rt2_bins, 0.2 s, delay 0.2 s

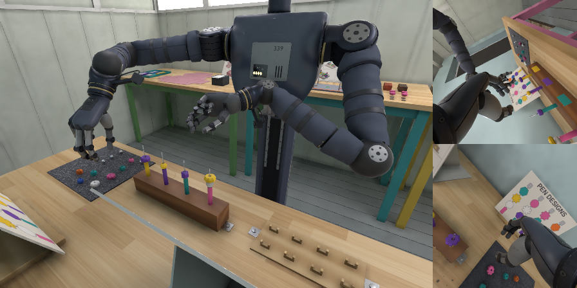R 558 -304 128, 0 0 -100, 99 13 0, 41, tips 15 19 124, 24 75 125, 6 74 125, -10 40 66, -21 39 60. L 408 -97 169, 96 -12 -26, 12 99 0, 28, tips 15 -25 124, 24 -69 126, 6 -68 125, -10 -40 66, -21 -39 60. Base. Camera 885 204 407, -79 -41 -46, -45 89 -3

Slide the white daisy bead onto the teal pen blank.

0 130 111 105 128 129 135 146 128 128 128 128 128 128 128 128 128 128 128 128 128 128 128 128 128 128 128 128 128 180 128 128 128 128 128 128 128 128 128 128 128 128 128 128 128 128 128 128
